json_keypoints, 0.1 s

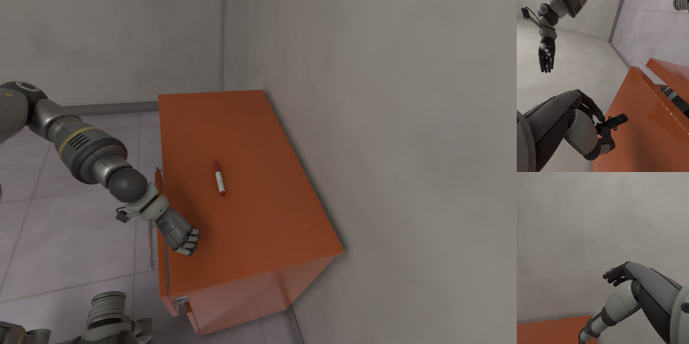R 546 -109 231, 41 84 -35, 88 -25 41, 81, tips 13 -10 103, 18 89 104, 3 90 105, -11 90 102, -24 88 86. L 467 197 58, 59 3 -80, -20 97 -11, 6, tips 15 -25 91, 15 -49 92, 5 -37 55, -8 -34 49, -18 -34 45. Camera 475 -77 647, 27 59 -76, 95 -28 12
{"right": {"points": [497.2, -210.4, 273.3, 502.0, -96.4, 210.8, 590.1, -121.7, 252.1], "thumb": [12.5, -10.3, 103.3], "index": [17.8, 89.0, 104.3], "middle": [3.3, 89.6, 105.3], "ring": [-10.6, 89.9, 102.2], "little": [-23.7, 87.8, 85.8]}, "left": {"points": [395.4, 192.6, 154.3, 464.2, 209.1, 56.6, 469.3, 184.2, 59.3], "thumb": [14.9, -25.2, 90.6], "index": [15.1, -49.4, 91.9], "middle": [5.2, -37.5, 54.6], "ring": [-8.0, -34.4, 49.3], "little": [-18.0, -34.0, 44.8]}}

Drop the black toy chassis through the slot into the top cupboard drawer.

{"right": {"points": [497.3, -210.4, 273.3, 502.1, -96.5, 210.6, 590.3, -121.9, 252.0]}, "left": {"points": [358.9, 200.3, 142.2, 440.5, 214.4, 54.7, 443.3, 194.7, 56.5], "thumb": [14.9, -29.2, 88.6], "index": [15.7, -45.3, 89.7], "middle": [5.2, -37.6, 54.6], "ring": [-8.1, -34.5, 49.2], "little": [-17.7, -34.0, 45.2]}}
